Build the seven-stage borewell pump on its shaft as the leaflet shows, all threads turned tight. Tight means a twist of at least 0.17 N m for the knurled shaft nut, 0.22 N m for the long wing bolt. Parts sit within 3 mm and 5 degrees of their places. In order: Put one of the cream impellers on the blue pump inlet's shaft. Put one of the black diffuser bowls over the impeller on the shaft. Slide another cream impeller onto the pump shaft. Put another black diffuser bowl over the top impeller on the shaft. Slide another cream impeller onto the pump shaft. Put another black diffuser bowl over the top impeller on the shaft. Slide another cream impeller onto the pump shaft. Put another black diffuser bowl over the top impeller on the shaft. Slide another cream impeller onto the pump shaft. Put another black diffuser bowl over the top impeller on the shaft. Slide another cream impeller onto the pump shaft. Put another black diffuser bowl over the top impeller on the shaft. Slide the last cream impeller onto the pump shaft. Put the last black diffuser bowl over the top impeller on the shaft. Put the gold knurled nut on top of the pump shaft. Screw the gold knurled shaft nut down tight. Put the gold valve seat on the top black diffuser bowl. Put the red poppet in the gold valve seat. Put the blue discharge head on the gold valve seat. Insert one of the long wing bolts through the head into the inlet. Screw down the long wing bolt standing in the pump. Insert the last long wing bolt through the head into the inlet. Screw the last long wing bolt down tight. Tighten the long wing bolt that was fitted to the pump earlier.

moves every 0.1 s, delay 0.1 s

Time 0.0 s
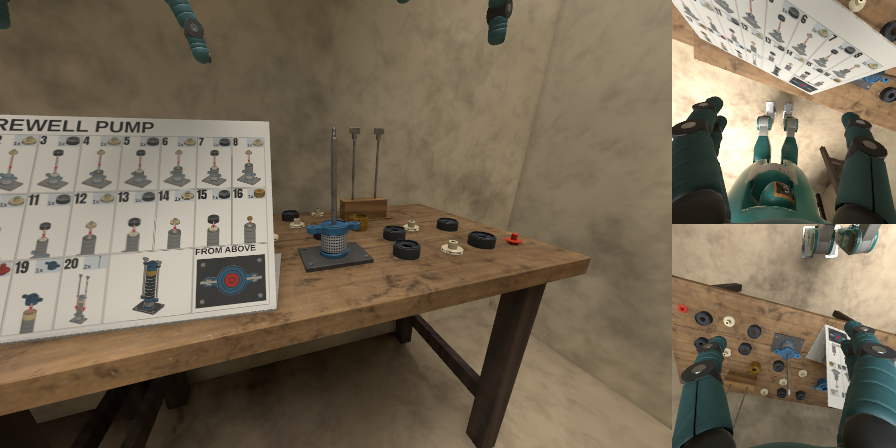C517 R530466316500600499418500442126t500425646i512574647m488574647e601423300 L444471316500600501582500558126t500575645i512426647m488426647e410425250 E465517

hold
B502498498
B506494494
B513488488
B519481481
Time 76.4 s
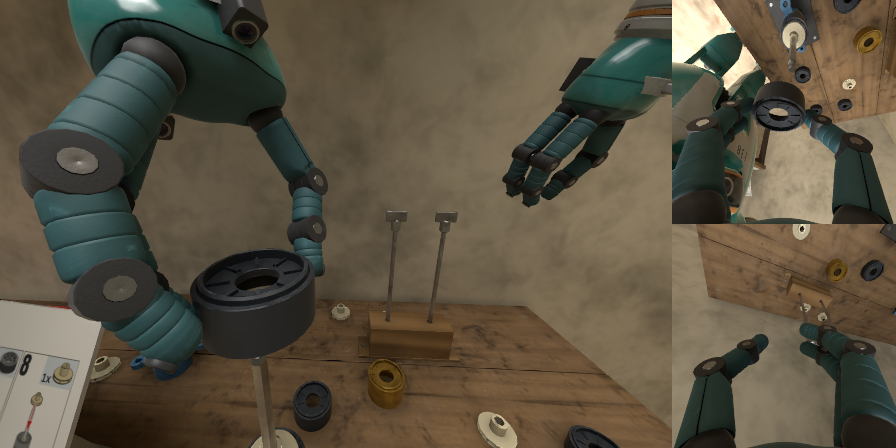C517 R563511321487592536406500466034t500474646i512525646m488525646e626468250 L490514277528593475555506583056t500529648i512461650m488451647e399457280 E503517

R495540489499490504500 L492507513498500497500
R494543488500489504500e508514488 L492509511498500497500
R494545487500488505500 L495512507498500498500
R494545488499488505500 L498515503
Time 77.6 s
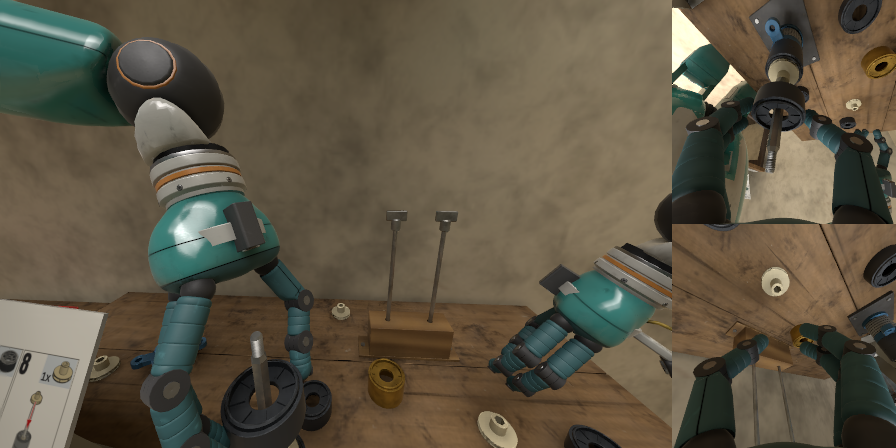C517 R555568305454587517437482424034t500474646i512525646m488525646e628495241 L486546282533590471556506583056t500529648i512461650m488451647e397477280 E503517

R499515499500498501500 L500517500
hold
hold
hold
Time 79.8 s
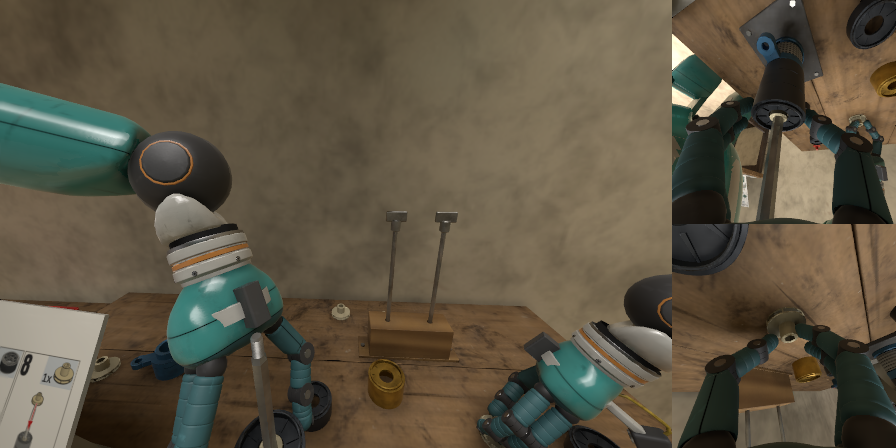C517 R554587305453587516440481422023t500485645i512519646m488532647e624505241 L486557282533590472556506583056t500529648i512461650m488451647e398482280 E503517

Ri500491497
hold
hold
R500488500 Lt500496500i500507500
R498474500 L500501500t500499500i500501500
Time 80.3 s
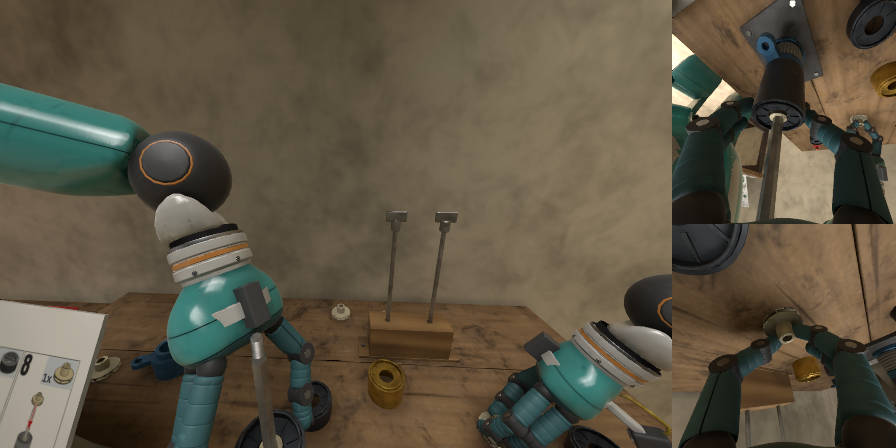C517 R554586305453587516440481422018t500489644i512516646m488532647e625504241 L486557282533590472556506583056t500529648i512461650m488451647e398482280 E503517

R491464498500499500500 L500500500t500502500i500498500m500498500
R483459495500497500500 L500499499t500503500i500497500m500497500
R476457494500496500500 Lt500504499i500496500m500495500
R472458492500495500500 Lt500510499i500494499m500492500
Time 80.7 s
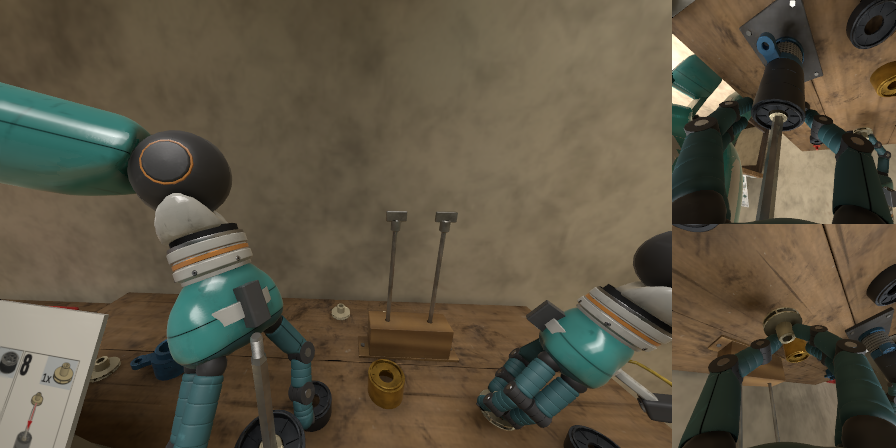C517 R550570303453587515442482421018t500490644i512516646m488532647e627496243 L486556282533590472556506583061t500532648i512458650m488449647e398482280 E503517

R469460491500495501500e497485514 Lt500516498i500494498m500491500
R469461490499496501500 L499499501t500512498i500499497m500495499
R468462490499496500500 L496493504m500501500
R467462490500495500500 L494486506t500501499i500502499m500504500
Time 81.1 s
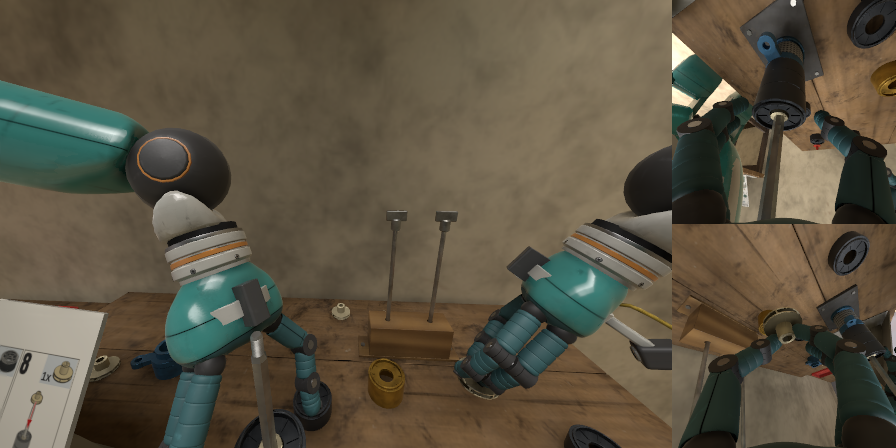C517 R536552299451587512447481417018t500490644i512516646m488532647e624490250 L485556282533590472556506583081t500546646i512454648m488441647e397481279 E503517

R465464490500495500500 L492483507m500506500
R464465490500496501500 L492482508m500507500
R463466489499496501500 L491480511499498500500m500507500e493485496
R462468488499495500500 L490478516499495500500m500507500
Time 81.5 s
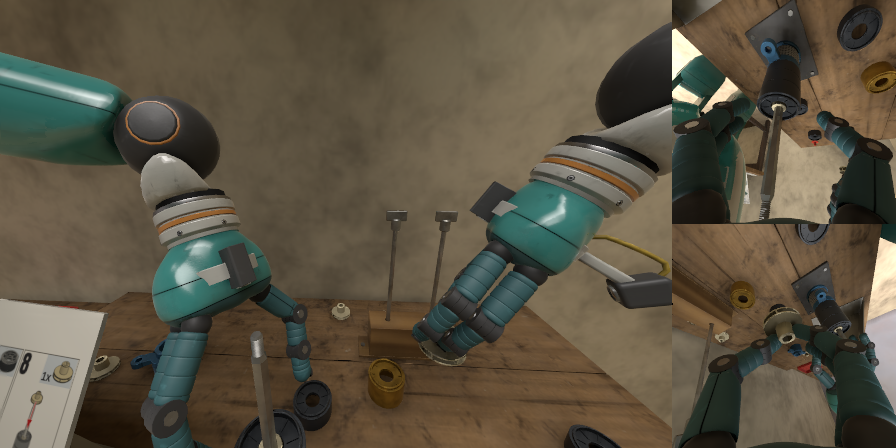C517 R521536294451587509453482414018t500490644i512516646m488532647e617487260 L482548285533590472555506583077t500546645i512455647m488448647e394476278 E503517

R461470488500495500500 L492481523499489499500m500507500
R460473488500496501500 L496488527499483499500
R458474488500496501500 L501496531499480499500
R457476487499495500500 L505502534498479499500m500501500
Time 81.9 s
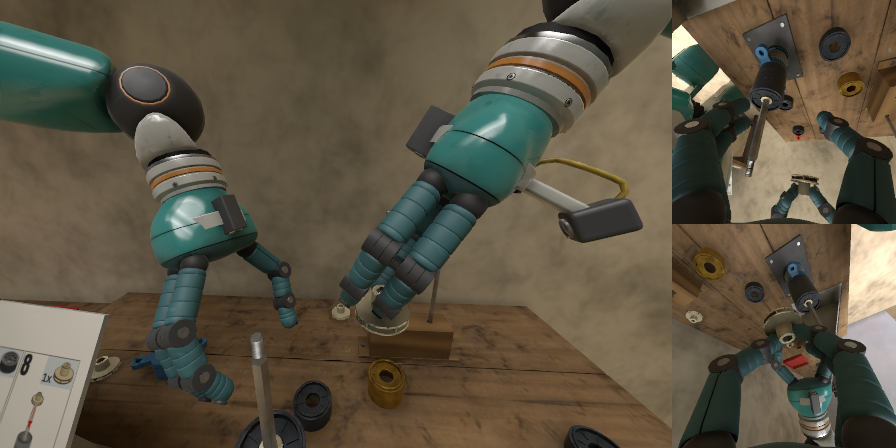C517 R506524289450587506458482411018t500490644i512516646m488532647e608484269 L479541294538589476541507591074t500546645i512455647m488455647e392473276 E503517

R458479487499495500500 L508509536498477499500e508504505
R460482488500496501500 L511513539499475499500e511505507
R469491491 L512515540499474498500e513508508
R479500493500498500500 L512517539498473498500e514509509
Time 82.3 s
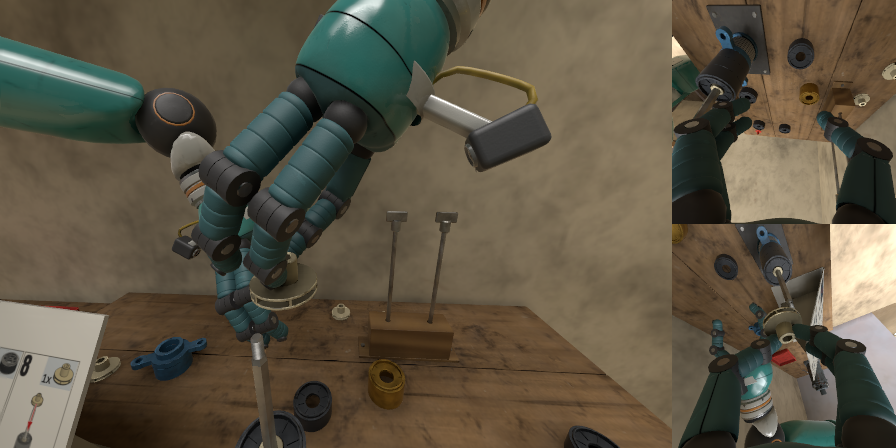C517 R488515284450587502464481409018t500490644i512516646m488532647e590480280 L483544311546588489508508599074t500546645i512455647m488455647e395475278 E503517

R489502497 L512516540498473499500
L513516540498473499500
L513516539499473498500
L513516539499474498500
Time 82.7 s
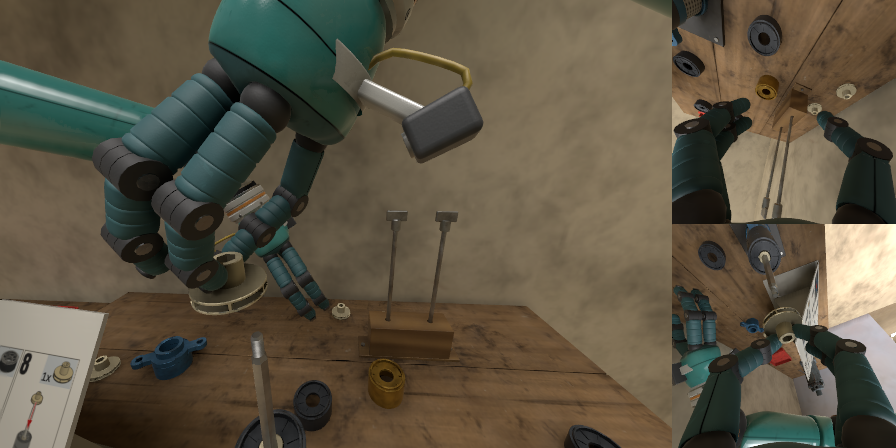C517 R482515282450587501466481408018t500490644i512516646m488532647e584480282 L489552331549587508463512592074t500546645i512455647m488455647e405481284 E503517

L513516539498474499500e528506511
R500500500 L513516539498473499500e532505511
L513516540499473499500e535507509
L513517539498473499500e539510508
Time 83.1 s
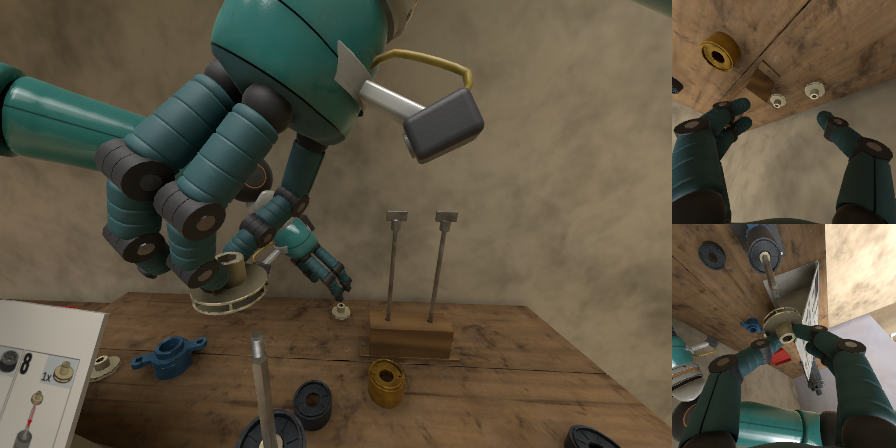C517 R482515282450587501466481408018t500490644i512516646m488532647e584480282 L494560349544586525430516569074t500546645i512455647m488455647e419484288 E503517

L513519538498473499500
L513521536499475499500
L510523527499480499500
L505524515499486499500
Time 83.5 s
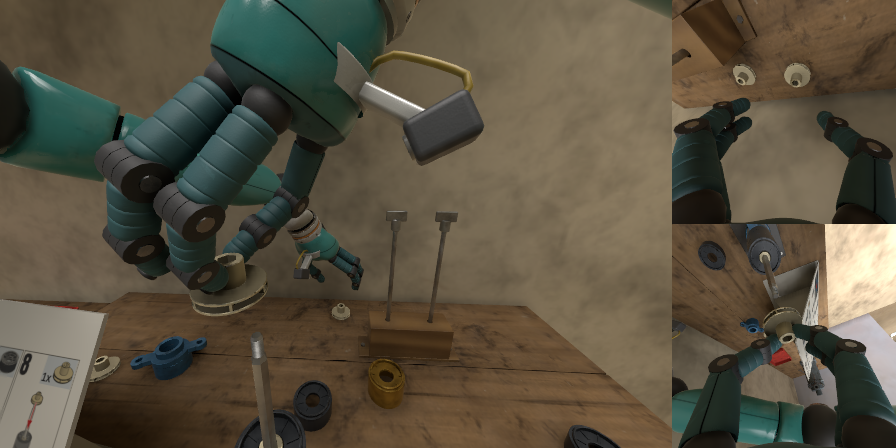C517 R482515282450587501466481408018t500490644i512516646m488532647e584480282 L499568366533587537409519538074t500546645i512455647m488455647e438492289 E503517

L502515506500493500500
L500505502
hold
hold
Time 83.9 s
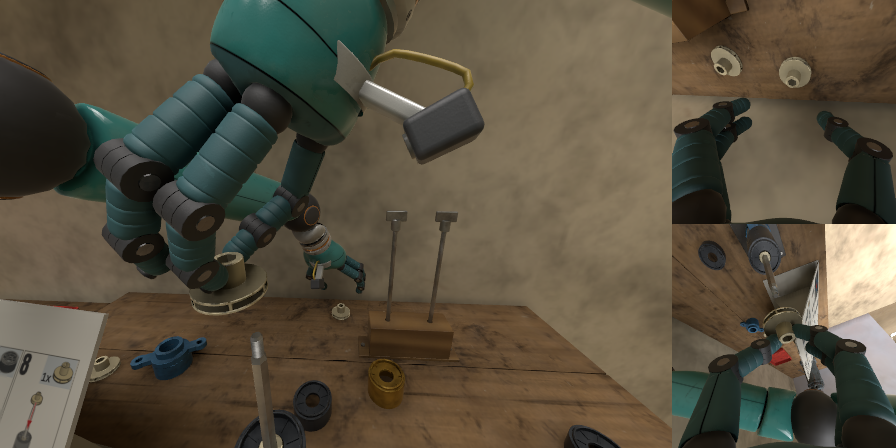C517 R482515282450587501466481408018t500490644i512516646m488532647e584480282 L500573369530587540406519529074t500546645i512455647m488455647e442495289 E503517

E502502
E518514
E542533
E562549
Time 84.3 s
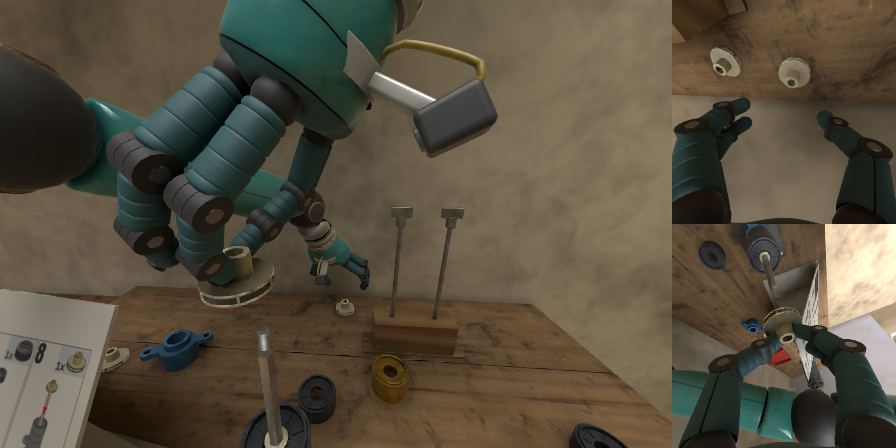C520 R485514283450587504460481410018t500490644i512516646m488532647e588479276 L510572368533587538408519535074t500546645i512455647m488455647e447493293 E507520

E562549
E543533
hold
hold
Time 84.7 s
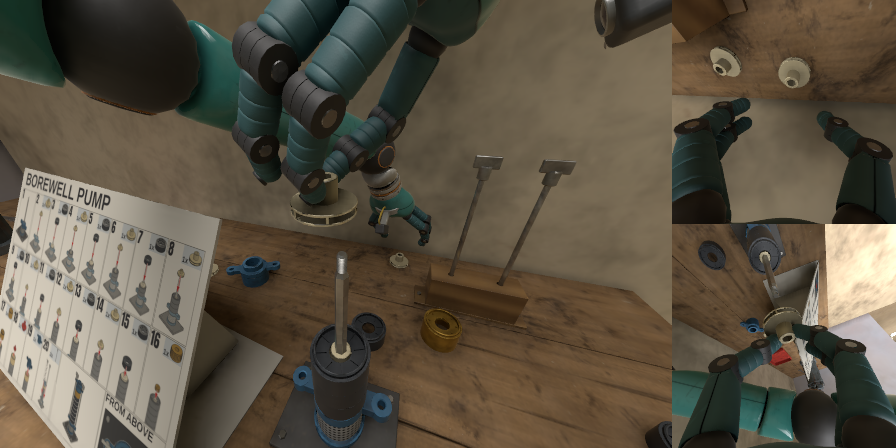C529 R498510285452587515441481421018t500490644i512516646m488532647e597475257 L539568363540587530418519554074t500546645i512455647m488455647e462490303 E519529

hold
hold
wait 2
R505504497499502500500 L500503500500494500500t500495500i500504499m500505500
R510508494497504499500 L499506499500488500500t500488500i500511499m500512500
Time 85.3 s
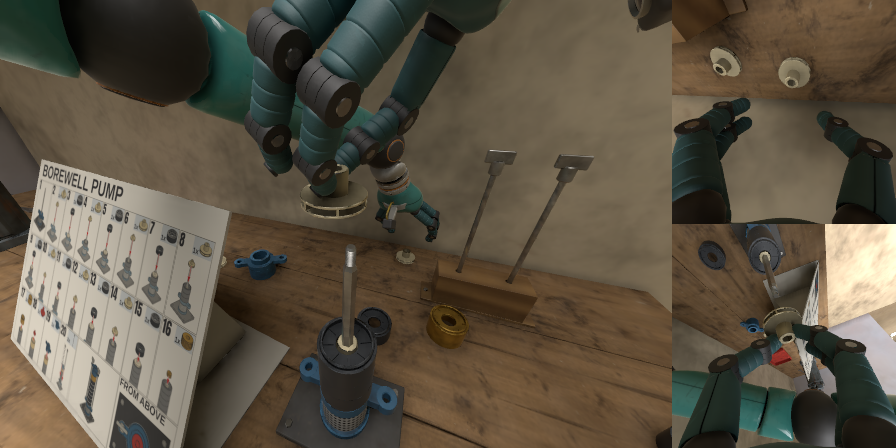C530 R499510285453587515440481422018t500490644i512516646m488532647e598475256 L541568363540587530418519554073t500546645i512455647m488456647e463489303 E519530

R508513495496505499500 L499507499500486500500t500488500i500512500m500512500
R503515498497504499500 L498507500500485500500t500488500i500512500m500512500
R501515499 L499508499500486500500t500488500i500512500m500512500
R500513500 L500507499499486500500t500488500i500512500m500512500e512499495
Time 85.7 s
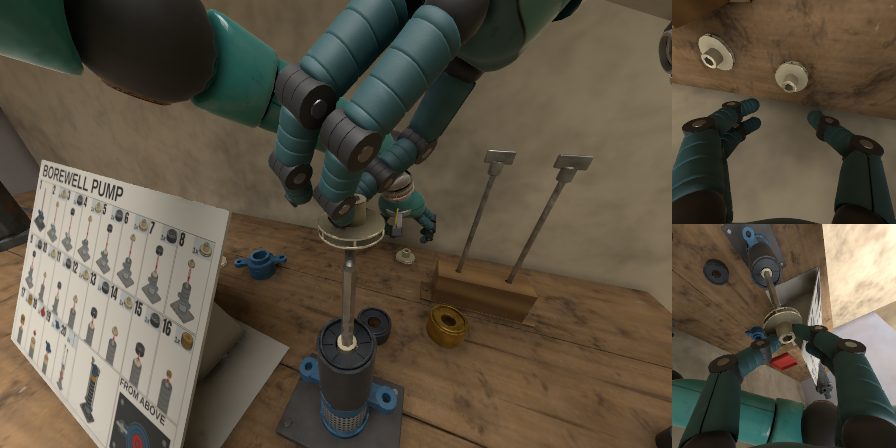C530 R501516284455588514435479427018t500490644i512516646m488532647e599478254 L540571363533586538408519535046t500532646i512468647m488469647e465489302 E519530

R500513500 L500507499499486500500t500498500i500502500m500502500
R500513500 L500507499500486500500t500493498i500506499m500506499
R500513500 L500508499500487501500t500499500i500501500m500501500
R500513500 L500508500500489501500t500493499i500505499m500505499
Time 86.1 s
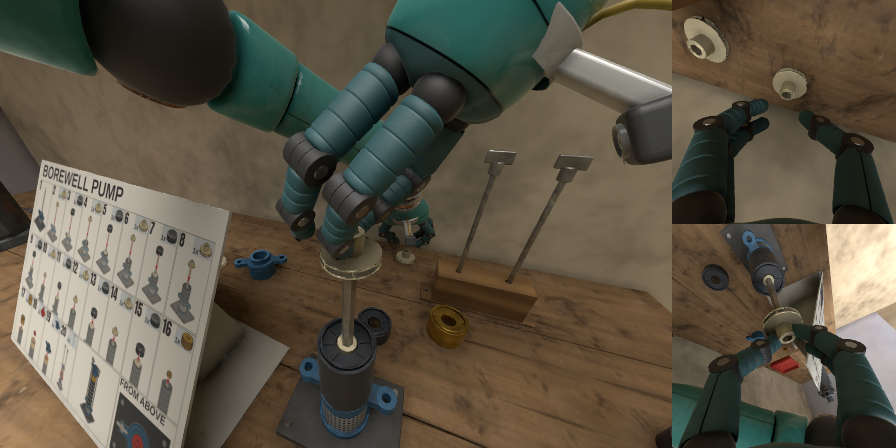C530 R501521284455588514436479427018t500490644i512516646m488532647e599481253 L540575363524587544403519515029t500523645i512476646m488477646e471491299 E519530

R500514500 L500508500500493500500t500499501i500502500m500502500
R500517501 L500508500t500497499i500503499m500503499
R500525501 L500507500t500492497i500507498m500507498
R500533501 L500507500t500498500i500501500m500501500
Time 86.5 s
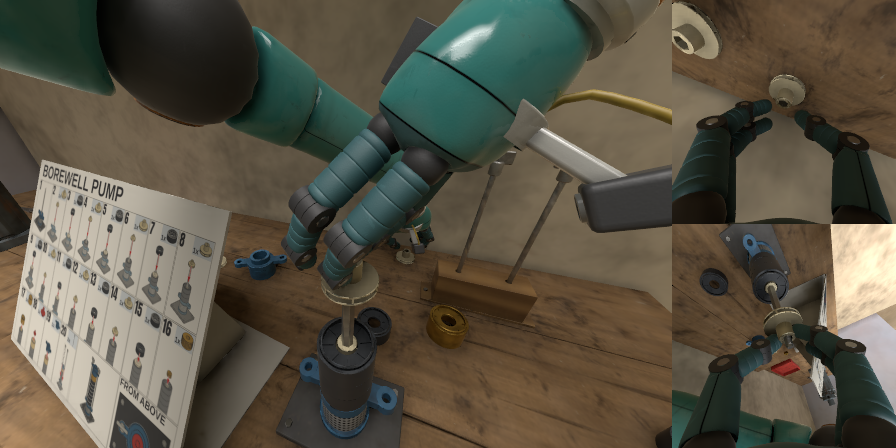C530 R501527283455588514436478426017t500490644i512516646m488532647e599485253 L540577363520587546402519506024t500520645i512479646m488480646e474493297 E519530

R500533501 L500507500t500495499i500503500m500503500
R500529501 L500507500t500505502i500497502m500497502
R499522501 Li500498501
R499515501 L500502500
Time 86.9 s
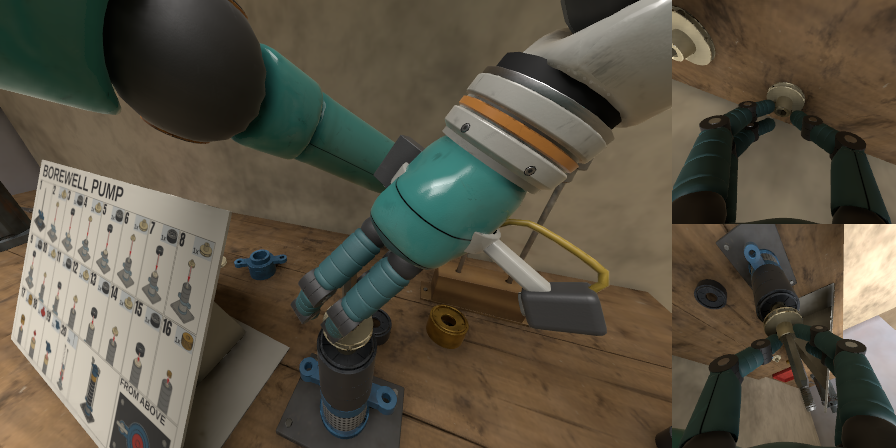C530 R501541283454588514436478426017t500490644i512516646m488532647e599493250 L539580363520587546402519506017t500516644i512482646m488483646e476496295 E519530

R500510501 Lt500504501
R500508501500499500500 Lm500499500
R499504501500495500500 Lt500503501
R499502501499489499500t500505498 Lt500503501
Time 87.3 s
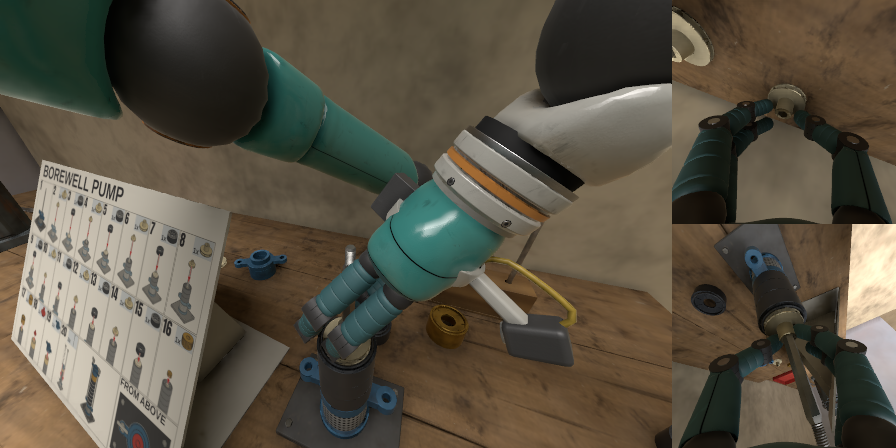C530 R501545284454588513437478425017t500491643i512517645m488532647e598495249 L539581363520586546402519507023t500520645i512480646m488480647e476496295 E519530

R499501500499486499500
R499501500500487500500
R499501500500492500500e499495504 Lt500504501
hold
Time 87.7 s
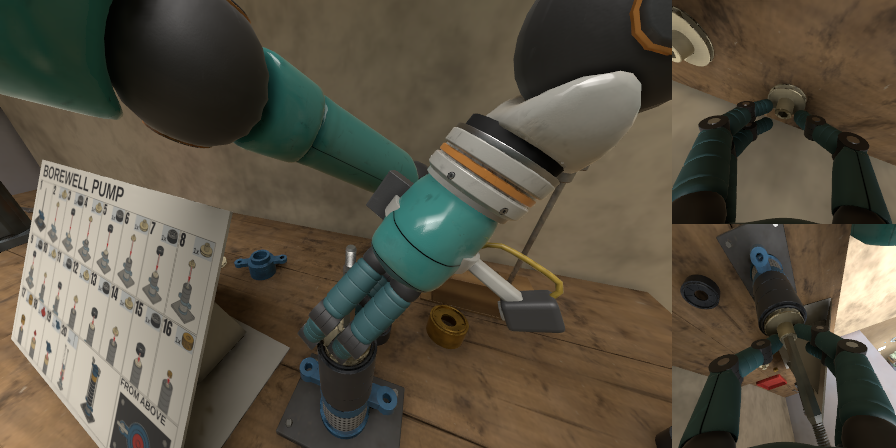C530 R501545284453588505450478416017t500491643i512517646m488532647e598493251 L540581363520587546402519507023t500520645i512480646m488480647e476496295 E519530

R499502500500499500500
Lt500504502
hold
Lt500502501i500505501m500494500
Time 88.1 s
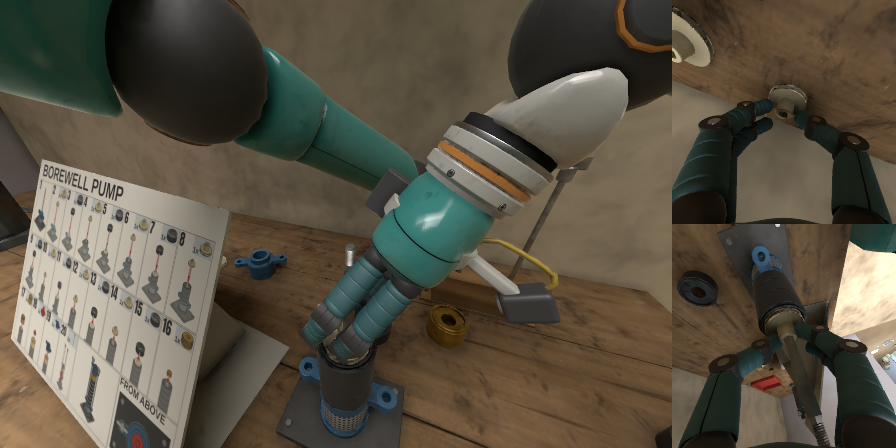C530 R501545284453588504452478415017t500491643i512517646m488532647e598492251 L540580363520587546402519507023t500520645i512480646m488480647e476496295 E519530

Lt500502500i500510496
Lt500493501i500511497m500494500
Lt500489498i500510496m500493500
Li500510496m500493500
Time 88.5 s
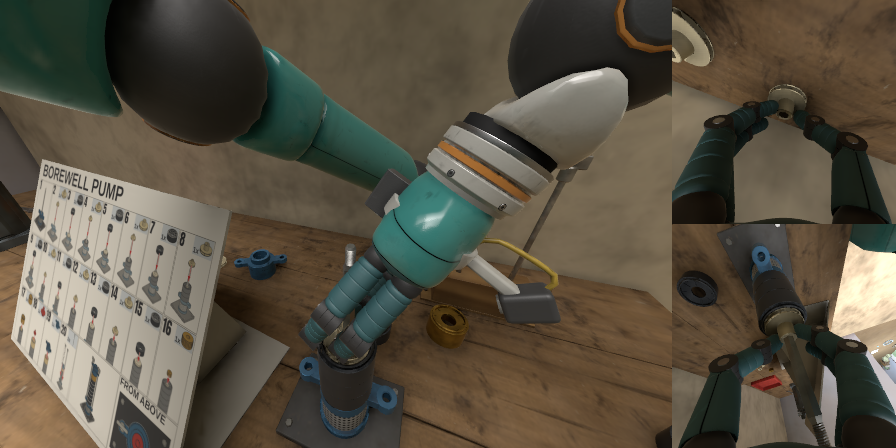C530 R501545284453588504452478415017t500491643i512517646m488532647e598492251 L539580363520587546402519507020t500518646i512487645m488474647e476496295 E519530

Li500510496
hold
hold
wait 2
R499501500t500503499i500495499 L499488501
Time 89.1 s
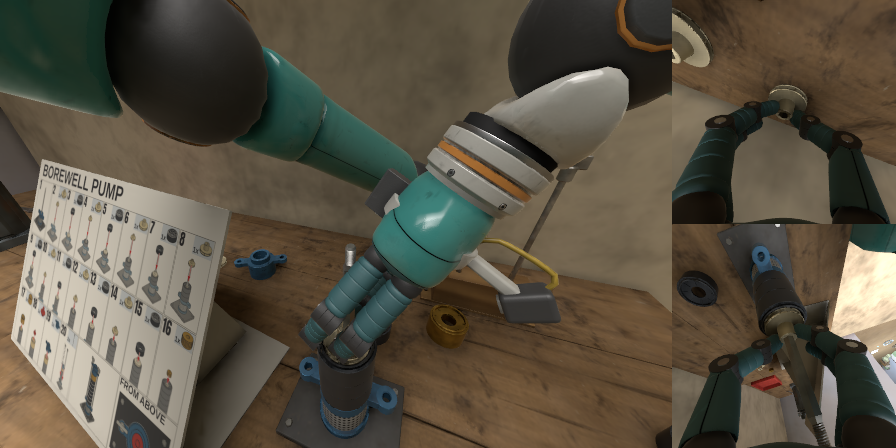C530 R501545284453588504452478415017t500491643i512517646m488532647e598492251 L539581363520587546402519507019t500514645i512488645m488468647e476496295 E519530

Rt500499500i500499500 L497474500500501500500
R499500499t500498500i500501500m500502500 L491466498500507500500
Rt500497500i500502500m500503500 L483466494500513500500e460463526
R500500500t500496500i500504500m500505500 L476464492500516500500
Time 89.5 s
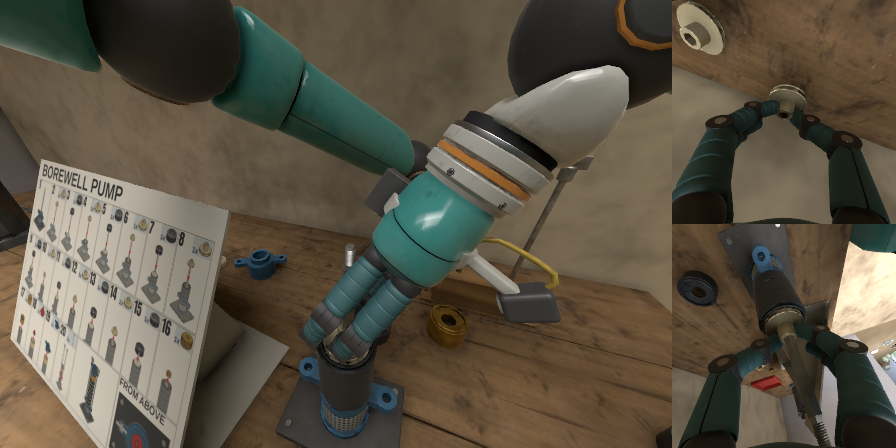C530 R501545284453588504452478415019t500490643i512519646m488533647e597492251 L538571362522586545402519511020t500515645i512488645m488468647e467487302 E519530

Rt500486501i500509500m500508500 L472463490500518500500
Rt500471502i500516501m500515500 L470465490499519500500
Rt500459501i500522501m500520500 L469465490499520500500
R505498499i500517500m500513500 L469466490500520500500
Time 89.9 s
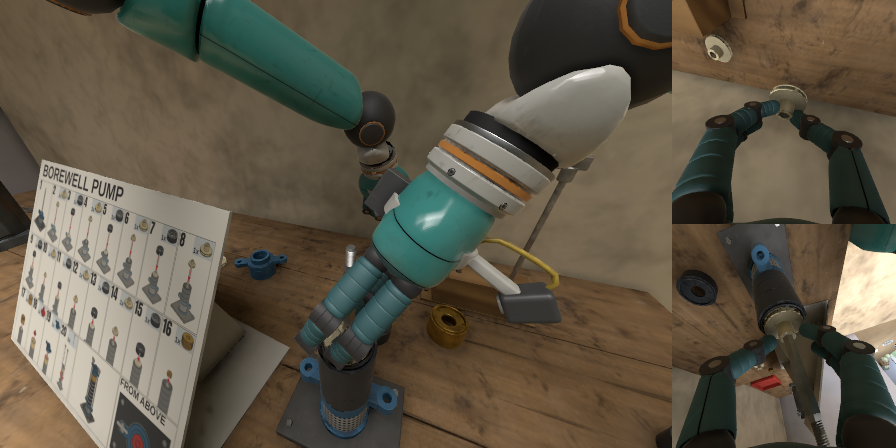C530 R501545284453588504453478415039t500478644i512527646m488541647e598492251 L526556358533586538408519535020t500515645i512488645m488468647e446472310 E519530

R511493496t500489500m500505500 L468466490500520500500e455473498
R516491494t500502501m500497500 L468466489500520500500e456476495
R518491494t500506501m500495500 L468467489500520500500e457482492
R520491495m500493499 L468468490500520500500e459487490
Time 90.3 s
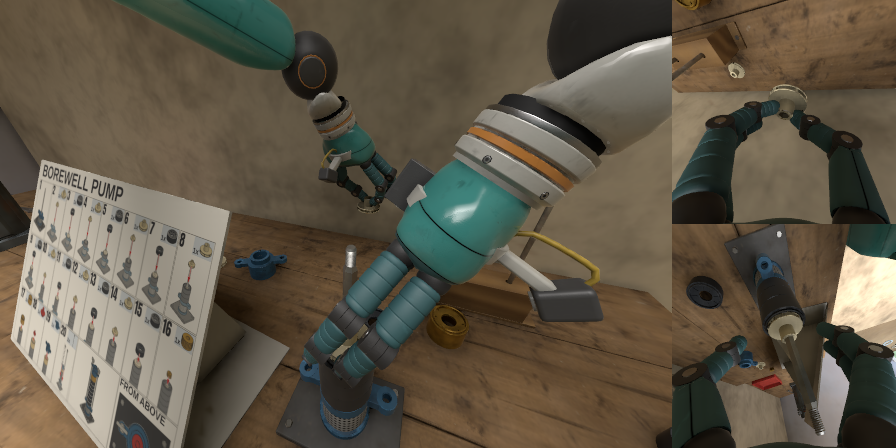C530 R506542282453588504452478415079t500452645i512544647m488552647e603489248 L511539352543587526425518564020t500515645i512488645m488468647e421458309 E519530

R522489497500500499500m500493500 L468466491500519500500e462489488
R527496504501502498500 L467468490499519500500e465491487
R531503514502504498500m500498500 L467468490500520500500
R529513524501505497500 L468469489500520500500
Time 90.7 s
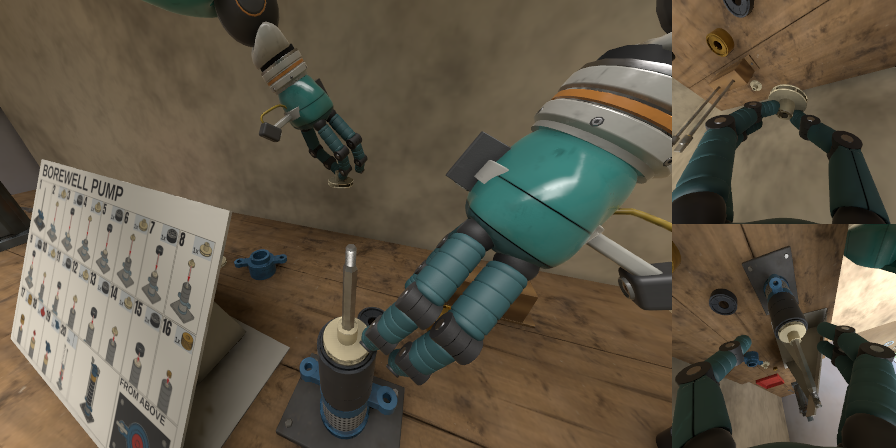C530 R517539283454589506450480416073t500454645i512544646m488545647e610486241 L496524347549587512447519583020t500515645i512488645m488468647e405454303 E519530

R525520533502505496500 L468468490500519500500
R518526538502506496500 L467468490500519500500
R512528539502506496500 L467470490500520500500
R499529536502506496500 L472478491500516500500
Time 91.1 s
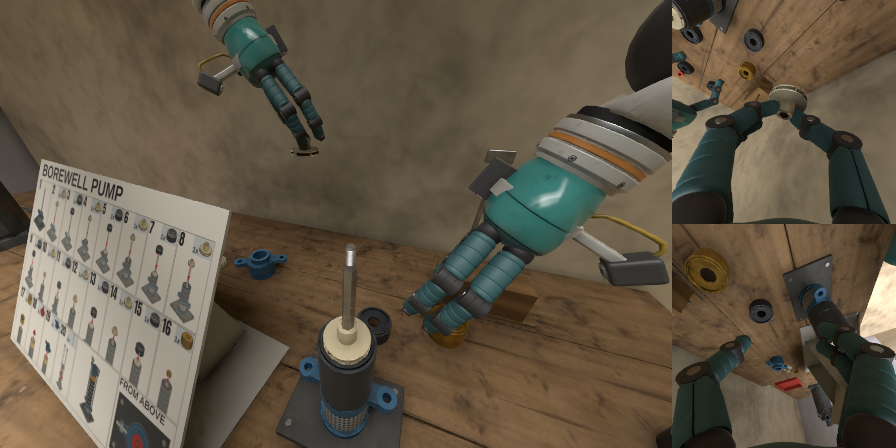C530 R527549298460591512442485420073t500454645i512544646m488545647e607489244 L482510342550586497473519594020t500515645i512488645m488468647e394451296 E519530

R486529534503506496500 L479488493500511500500e491493492
R473526528503506496500 L487496496500506500500e495495495
R464524521503506497500
R470524512502505497500
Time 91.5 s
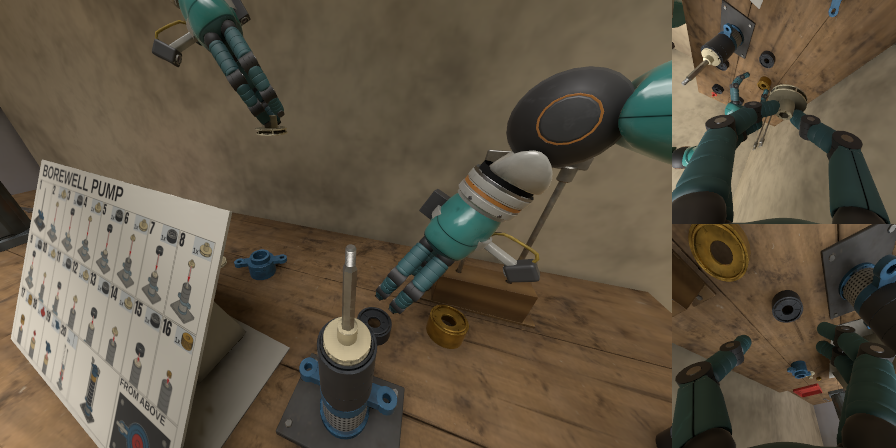C530 R519561311466592518435491424073t500454645i512544646m488545647e593496253 L474505339550586490487519597020t500515645i512488645m488468647e391449294 E519530

R484524506501504498500
R494517502501502499500
hold
R500501500
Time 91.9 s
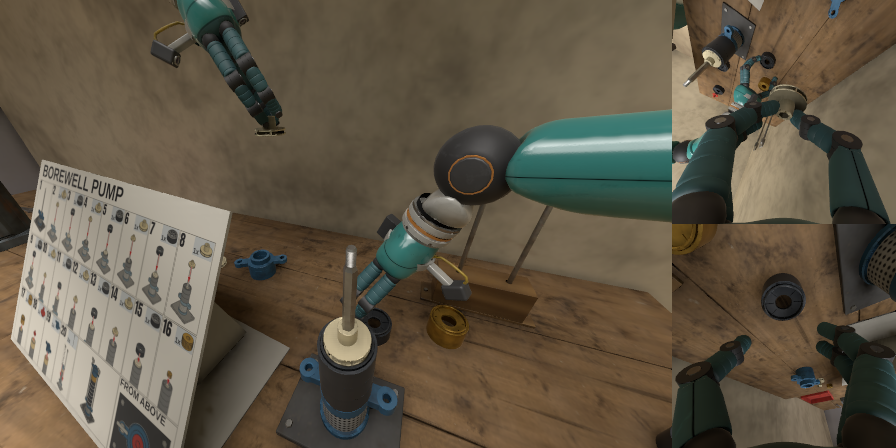C530 R513569314470593521432494427073t500454645i512544646m488545647e587500254 L474505339550586490487519597020t500515645i512488645m488468647e391449294 E519530

hold
hold
hold
R503507496
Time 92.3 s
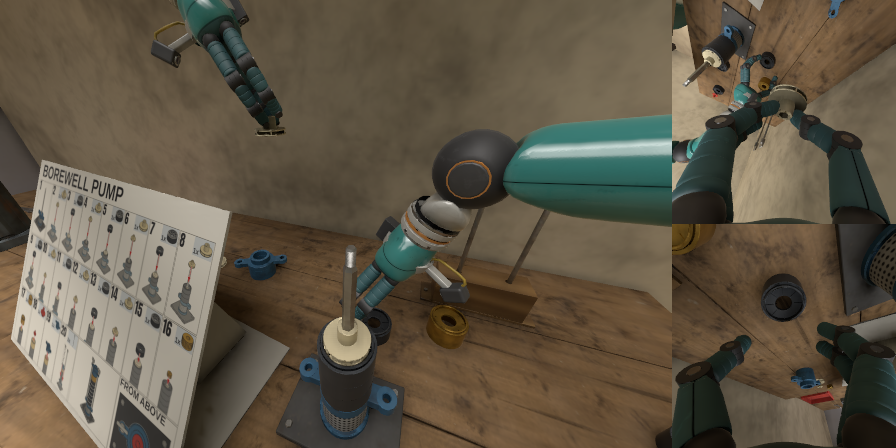C530 R513570314470593521432494427073t500454645i512544646m488545647e587500254 L474505339550586490487519597020t500515645i512488645m488468647e391449294 E519530

R505515494
R504521495
R502523497
R501522498
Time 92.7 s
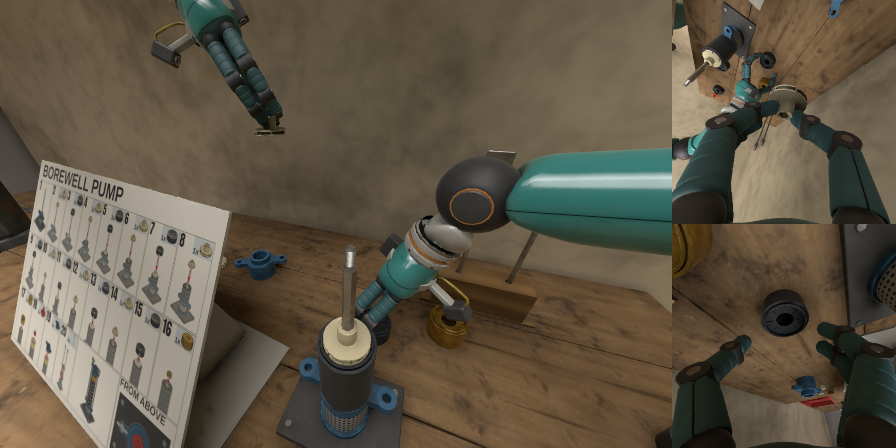C530 R514578312469593521432494427073t500454645i512544646m488545647e587504252 L474505339550586490487519597020t500515645i512488645m488468647e391449294 E519530

R500516500
R500509500
hold
hold
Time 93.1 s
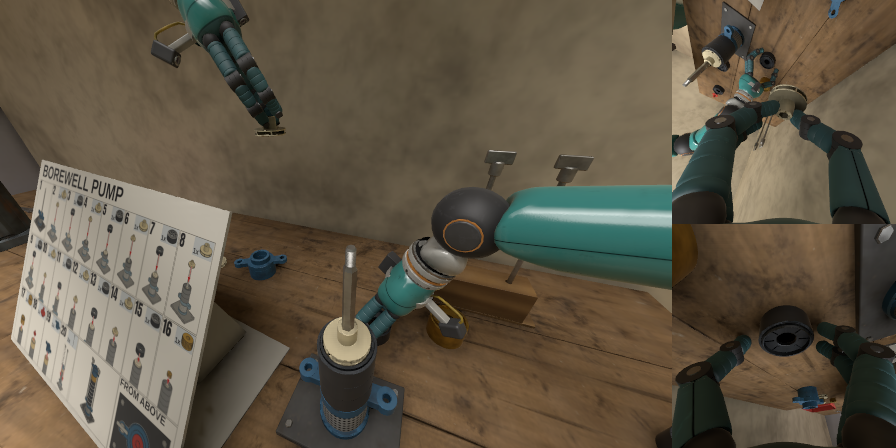C530 R514582312469593521432494427073t500454645i512544646m488545647e586507251 L474505339550586490487519597020t500515645i512488645m488468647e391449294 E519530

hold
Rt500513500i500491500m500505500
Rt500511501i500496502
Rt500510501i500496502m500504500
Rt500509501i500496502
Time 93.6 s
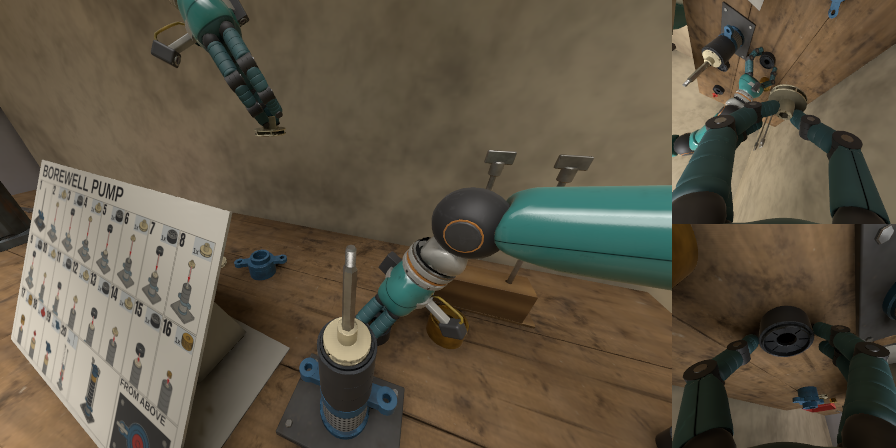C530 R514582312469593521432494427063t500464646i512540648m488548647e586507251 L474505339550586490487519597020t500515645i512488645m488468647e391449294 E519530

Rt500510500i500494501
Rt500510500i500493501
Rt500511499i500492500
Ri500491500
